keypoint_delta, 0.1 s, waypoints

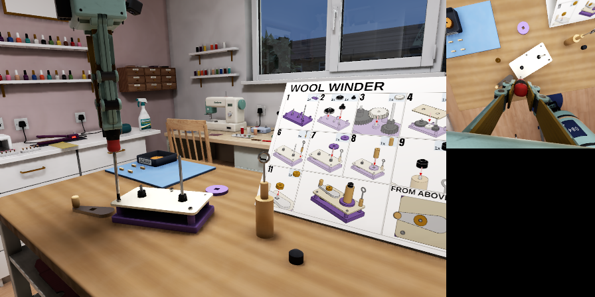R -221 51 552, 0 100 0, 52 0 -85, 31. Base. Camera 270, -1 22 98, 100 4 0

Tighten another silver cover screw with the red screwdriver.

R500502498519500476480500525 B499500500
